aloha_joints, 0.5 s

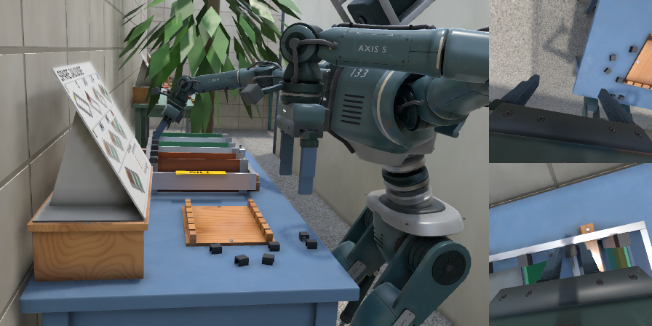R joints 95 63 -113 40 -58 53 -31, 572 -638 111, 50 0 -87, -1 -100 0, 32. L joints -13 105 25 122 108 -92 37, 338 362 224, 0 1 -100, 0 -100 -1, 110. Torso joints 361. Base. Camera 550 1095 417, -17 -96 -22, -99 16 5
[-0.231, 1.840, 0.430, 2.128, 1.887, -1.599, 0.650, 1.00, 1.650, 1.096, -1.979, 0.697, -1.016, 0.921, -0.540, 0.29, 0.361, 0.000, 0.000, 0.000]

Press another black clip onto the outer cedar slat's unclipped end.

[-0.230, 1.838, 0.429, 2.129, 1.886, -1.599, 0.650, 1.00, 1.700, 1.106, -1.985, 0.718, -1.051, 0.953, -0.512, 0.31, 0.361, 0.000, 0.000, 0.000]
